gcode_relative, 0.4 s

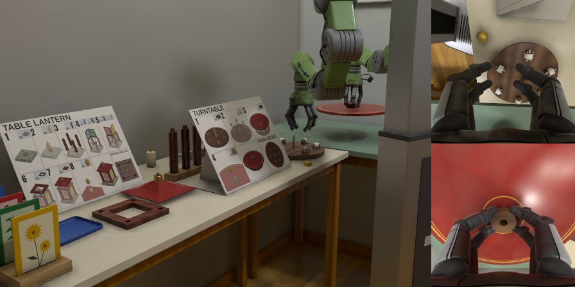R 535 -409 167, 0 0 -100, -36 93 0, 17, tips 19 -15 145, 18 18 145, -18 20 145, -18 -18 145. L 388 48 137, 0 0 -100, 93 36 0, 40, tips 18 28 147, 18 -28 147, -18 -28 146, -18 28 146. Base. Camera -1043 1349 514, 83 -52 -22, -53 -85 -2

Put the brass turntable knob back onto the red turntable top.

T1 G91 G1 X0.0 Y0.0 Z0.0 A0.0 B0.0 C0.0 S1.7
T2 G91 G1 X-42.6 Y15.9 Z-18.1 A0.0 B0.1 C30.6 S39.9
